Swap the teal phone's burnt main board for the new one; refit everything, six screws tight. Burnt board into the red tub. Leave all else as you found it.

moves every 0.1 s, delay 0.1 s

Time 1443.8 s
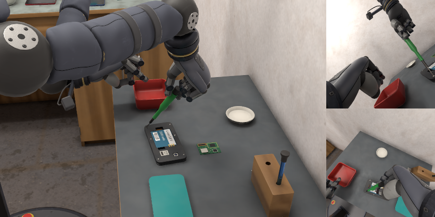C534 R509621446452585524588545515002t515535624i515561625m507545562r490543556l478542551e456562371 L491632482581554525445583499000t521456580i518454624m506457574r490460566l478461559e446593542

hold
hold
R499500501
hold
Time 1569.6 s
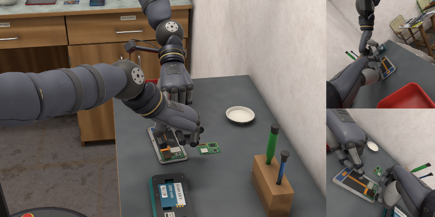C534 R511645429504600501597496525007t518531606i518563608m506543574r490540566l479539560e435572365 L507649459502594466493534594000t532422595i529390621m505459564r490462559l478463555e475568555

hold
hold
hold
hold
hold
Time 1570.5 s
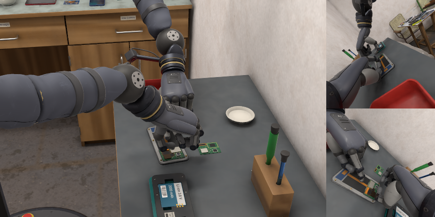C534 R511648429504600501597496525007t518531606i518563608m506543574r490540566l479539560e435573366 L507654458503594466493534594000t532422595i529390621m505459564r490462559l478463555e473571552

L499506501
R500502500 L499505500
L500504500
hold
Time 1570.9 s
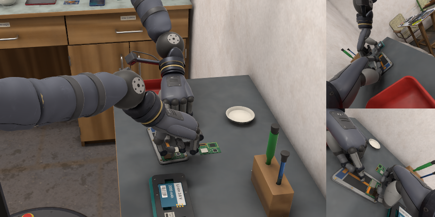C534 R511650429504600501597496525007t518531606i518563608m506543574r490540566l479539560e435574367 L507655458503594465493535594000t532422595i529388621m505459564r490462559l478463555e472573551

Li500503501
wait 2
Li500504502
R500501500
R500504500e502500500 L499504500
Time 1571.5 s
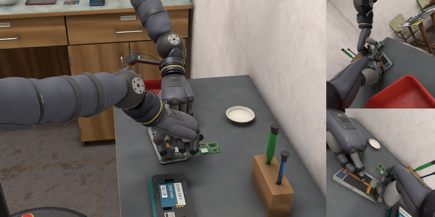C534 R511650429504600501597496525007t518531606i518563608m506543574r490540566l479539560e435574367 L507656458503594465493535593000t532422595i529389621m505459564r490462559l478463555e472573551

R500506500e502500501 L499505500i499505502
R500506499 Li499505502
R500505499
hold
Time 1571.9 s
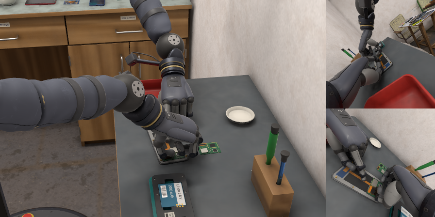C534 R511652429504600501597496525007t518531606i518563608m506543574r490540566l479539560e435574367 L507656458503593464493536593000t532422595i529388621m505459564r490462559l478463555e471574550

Li500506502
hold
Rt500499501 Li500507502
Rt500504501i501495500 Li500507502
Li500508503
Ri501495500
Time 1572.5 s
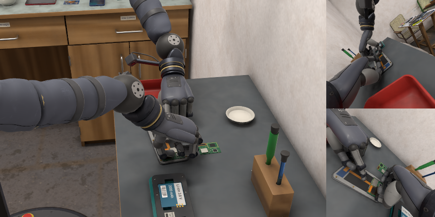C534 R511652429504600501597496525006t517532606i518562608m506543574r490540566l479539560e435574367 L507656458503593464493536593000t532422595i529389621m505459564r490462559l478463555e471574550

Rt500502500i500495500
R501501500t500502500i500495500
Rt500498500i500495500 Li499508503
Rt500499499i500498498
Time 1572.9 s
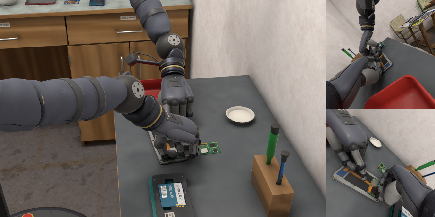C534 R511652429504600501597496525000t517535606i519555609m506543574r490540566l479539560e435574367 L507656458503593464493536593000t532422595i529389621m505459564r490462559l478463555e471574550

Rt501501498i501497497m500500498r500500498l500500498 Li499509503
Rt501504498i501495497m500500497r500500497
Rt500505499m500500497l501500497
Rt500505498i501494497m500500497r500500497
Rt500506498i501493497m500500497r500500497l501501498
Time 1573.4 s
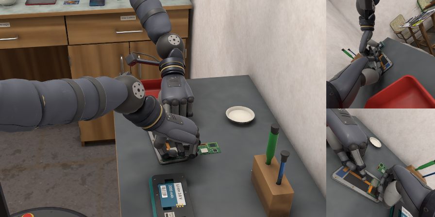C534 R511652429504600501597496525000t518535606i519555608m506543571r490540564l479539558e435574367 L507656458503593464493536593000t532422595i529390621m505459564r490462559l478463555e471574550

Rt501507497i502492496m500500497l500501498
Rm500500497r500501497l500501498 Li499509503
Rt501508496i502491495m500500497l500500498
hold
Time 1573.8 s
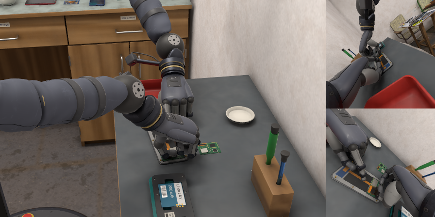C534 R511652429504600501597496525000t518536606i520555608m506544568r490541561l479540555e435574367 L507656458503593464493536593000t532422595i529390621m505459564r490462559l478463555e471574550

Rt500509495i500490494m500501498r499501498l500501498
hold
Rt501510495i502489493m500501498r500501498
hold
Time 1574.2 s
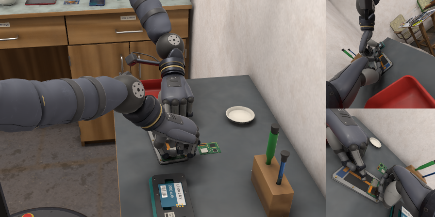C534 R511652429504600501597496525000t517535606i519555608m506544565r490542558l478541553e435574367 L507656458503593464493536593000t532422595i529390621m505459564r490462559l478463555e471574550

Rr500501498l500501499 Li499510503
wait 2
R500500499 L500505501
R500499499
L500506501
R501498500
R501497500
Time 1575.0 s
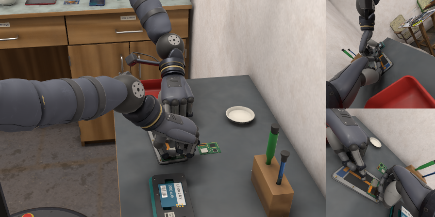C534 R511652429504600501597496525000t517535606i519555608m506545564r490543556l478542551e435574367 L507656458502593464493536593000t532422595i529390621m505459564r490462559l478463555e471574550

R501497500 L500506502
R501498500
hold
hold
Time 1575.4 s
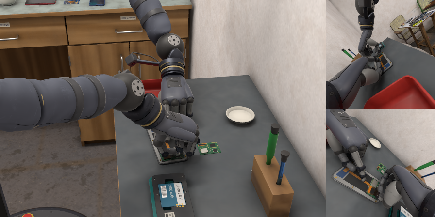C534 R511651429504600501597496525000t518535606i519555608m506545564r490543556l478542551e435574367 L507656458502593464493536593000t532422595i529390621m505459564r490462559l478463555e471574550

hold
L500506501
Li500510503
R501501499
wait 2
Li499510503
hold
R500499500
R497494498t501509495i502491494m500500499l500500499
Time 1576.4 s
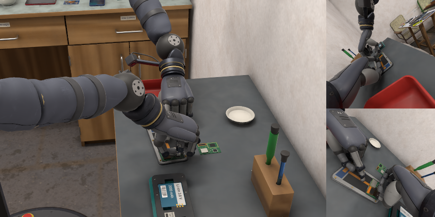C534 R511651429504600501597496525000t518535606i519555608m506545564r490543556l478542551e435574367 L507656458502593464493537593000t532422595i529390621m505459564r490462559l478463555e471574550

R492489495t501508496i502492495 L500505502
R483491491t501507496 L500504502
R475497487i501493496 L500503501
R471501485t501506497
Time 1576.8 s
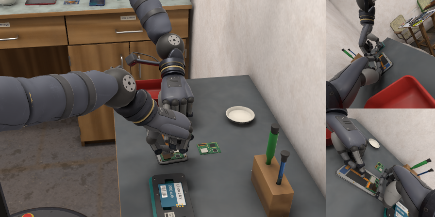C534 R504647426504600501597496525000t518535606i520555608m506545563r490543556l478542551e430571361 L507656458502593464493536593000t532422595i529390621m505459564r490462559l478463555e471574550

R472501486
R475503487
R480507490i500494496
R488511494 Li498509503
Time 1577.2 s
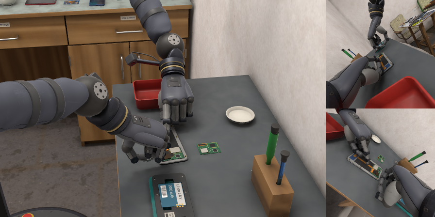C534 R494648420504600501597496525000t518535606i520555608m506545563r490543556l478542551e423569357 L507655458503593464493536593000t532422595i529391621m505459564r490462559l478463555e471574550

R496513497e498502501
R500509500t501505497e501502502
Re501501501 Li499509503
hold
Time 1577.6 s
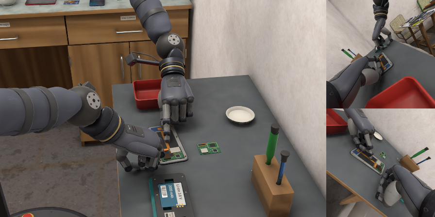C534 R492652420504600501597496525000t518535606i519555608m506545563r490543556l478542551e421569357 L507655458503593464493536593000t532422595i529391621m505459564r490462559l478463555e471574550

R500500500
Li499509503
R500501499
R501503500
R501503500 Li499508503
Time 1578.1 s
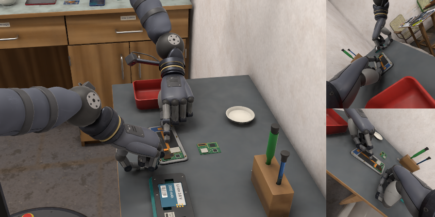C534 R492652420504600501597496525000t518535606i519554608m506545563r490543556l478542551e421569357 L507655458503593464493536593000t532422595i529391622m505459564r490462559l478463555e471574550

R501503500
hold
hold
R500501500t500504498i501496498 Li499508502
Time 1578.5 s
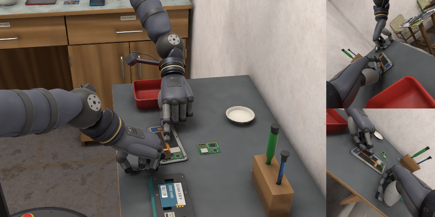C534 R492653420504600501597496525000t518535606i519555608m506545563r490543556l478542551e421570357 L507655458503593464493536593000t532422595i529390622m505459564r490462559l478463555e471574550

Rt500501499i500499499
Rt500499500i500501500
Rt500497500i500502500
Rt500496500i500504500
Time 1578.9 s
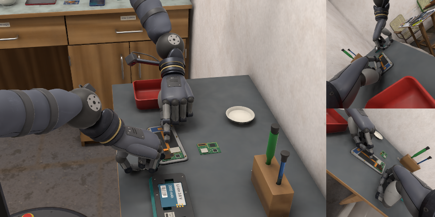C534 R492653420504600501597496525000t518535606i519555608m506545563r490543556l478542551e421570357 L507655458503593464493536593000t532422595i529390621m505459564r490462559l478463555e471574550

Rt500495500i499505500
Ri499507500m500499505r500498504l501498503
Rt500499501m500498507r500499504l500499503
Rm500498508r500498507l501498506
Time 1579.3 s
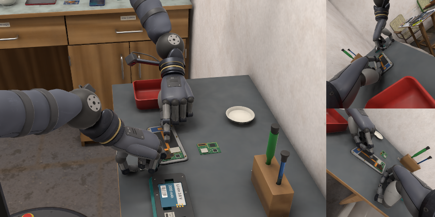C534 R492653419504600501597496525008t518529606i518560608m506544563r490542556l478542551e420570357 L507655458503593464493536593000t532422595i529390621m505459564r490462559l478463555e471574550

Rm500500506l500499503
Rm500501505r500500504l501498504
Rr500500502l501499503 Li499507503
Rr500500502
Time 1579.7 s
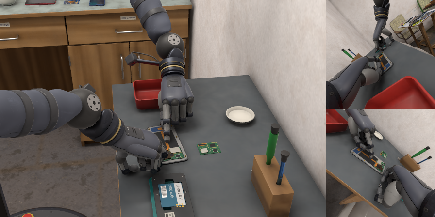C534 R492653420504600501597496525008t518530607i518564608m506543572r490541563l478539556e420570357 L507655458503593464493536593000t532422595i529390621m505459564r490462559l478463555e471574550

Rr500500502
Rr500500502l500500501
R501499500t499496500i499504500 Li499507502
R501490500t499494501i499506500
R502482501t499495500
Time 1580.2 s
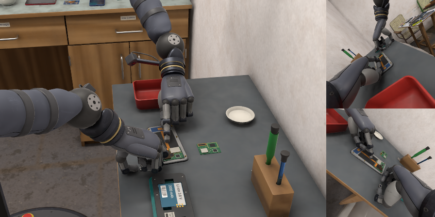C534 R492652420504600501597496525013t517527607i517567608m506544574r490541566l479539559e421569357 L507655458503593464493536593000t532422595i529390621m505459564r490462559l478463555e471574550

R508482507
R516487513
R523493519
R526498521 Li499507502
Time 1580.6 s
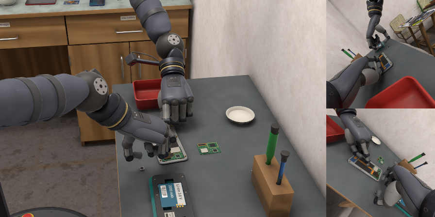C534 R498646424504600501597496525017t517524607i517570608m506544574r490541566l479539559e426570359 L507655458503593464493536593000t532422595i529390621m505459564r490462559l478463555e471574550

R527500522
R526501521e523509520
R520506516e518508517
R513512509e510507514
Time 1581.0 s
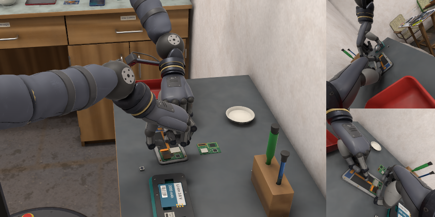C534 R508646432504600501597496525017t517524607i517570608m506544574r490541566l479539559e433573365 L507656458503593464493536593000t532422595i529390621m505459564r490462559l478463555e471574550

R505510504e503505508
Re501502503 Li499508503
hold
hold
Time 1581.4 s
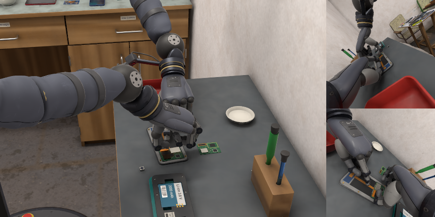C534 R510649434504600501597496525017t517524607i517570608m506544574r490541566l479539559e436575369 L507656458503593464493536593000t532422595i529390621m505459564r490462559l478463555e471574550

R501504498500501500500 L500505501
R500508496500502500500
R500508497 L500506501
R500506499
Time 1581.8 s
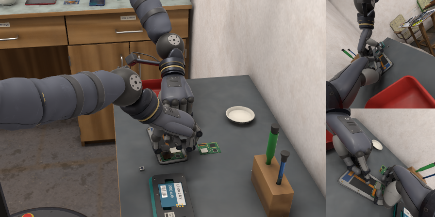C534 R510651433504600501597496523017t517524607i517570608m506544574r490541566l479539559e435576369 L507656458503593464493536593000t532422595i529390621m505459564r490462559l478463555e471574550

hold
hold
hold
Rt501505500i501495500
hold
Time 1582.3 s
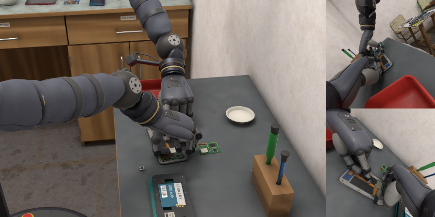C534 R510652433504600501597496523017t517524607i517570608m506544574r490541566l479539559e435576369 L507656458502593464493536593000t532422595i529390621m505459564r490462559l478463555e471574550

Ri501495500 Li499509503
Ri500495500
Rt500501500i500495500
Rt499497500i500495500
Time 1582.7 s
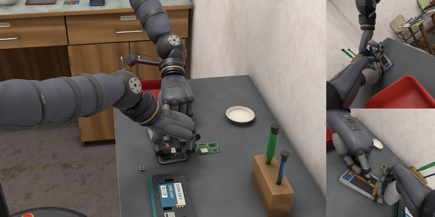C534 R510652433504600501597496523010t518529607i518563608m506544574r490541566l479539559e435576369 L507656458502593464493536593000t532422595i529390621m505459564r490462559l478463555e471574550

R501501500i501495500
Rt500504498i501495497m500500499r500500499
Rt501511496i502491494m500500497r500500497l500501498
Rt502515494i503488492l501500497
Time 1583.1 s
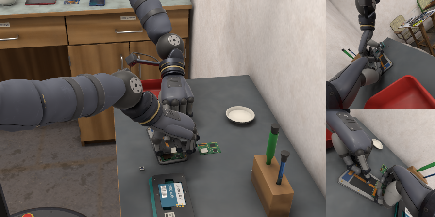C534 R510652433504600501597496523009t517528607i518561608m506544573r490541565l479539559e435576369 L507656458502593464493536593000t532422595i529390621m505459564r490462559l478463555e471574550

Rm500500497r500500497l501501497 Li499510502
Rt501514493i502484491m500500497r500500497l501501497
Rm500500497r500500497
Rm500500497r500500497l500500498 Li498510503
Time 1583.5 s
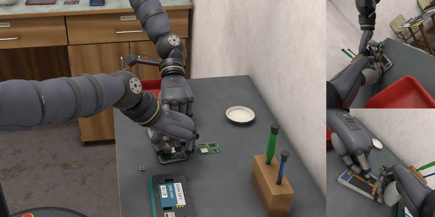C534 R510652432504600501597496523008t519530607i523561609m506544570r490541562l479540555e435576369 L507656457502593464493536593000t532422595i529391621m505459564r490462559l478463555e471574550

Ri497485491m500500497r500500497l500500498 Li498510503
hold
Rt499514493m500500497r500501497l500501498 Li498511503
hold
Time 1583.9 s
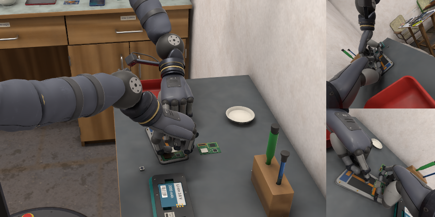C534 R510652432504600501597496522008t520530607i525561609m506544566r490541559l479540553e435576369 L507656458502593464493536593000t532422595i529391621m505459564r490462559l478463555e471574550

Li498510504
Rt500514493i496484490m500501498r499501499l500501499
L501506502
Li498508503
